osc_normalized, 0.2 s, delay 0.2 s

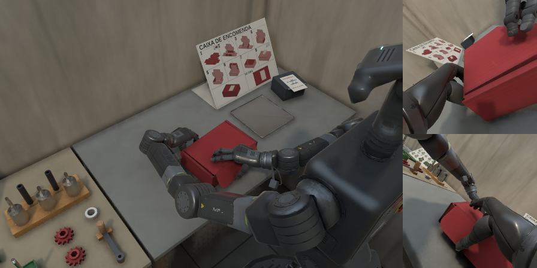R 391 52 911, 52 35 -78, 65 44 62, 96, tips 17 -12 123, 24 106 124, 6 106 125, -10 40 66, -21 39 59. L 571 69 870, -1 -38 -93, -10 92 -38, 19, tips 15 -30 124, 25 -65 125, 6 -63 126, -10 -41 66, -21 -39 60. Base. Camera -142 593 1838, 55 -44 -71, -63 -78 0

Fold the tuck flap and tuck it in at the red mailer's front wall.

[-0.002, 0.000, 0.001, 0.000, 0.000, 0.000, -1.00, -0.007, 0.000, -0.001, 0.000, 0.000, 0.000, 0.000, 0.000, 0.000, 0.000, 0.000, 0.000, 0.000, 0.000, 0.000, 0.000, 0.000, 0.000, 0.000, 0.000, 0.000, 0.60, 0.000, 0.000, 0.000, 0.000, 0.007, 0.000, 0.000, 0.000, 0.000, 0.000, 0.000, 0.000, 0.000, 0.000, 0.000, 0.000, 0.000, 0.000]
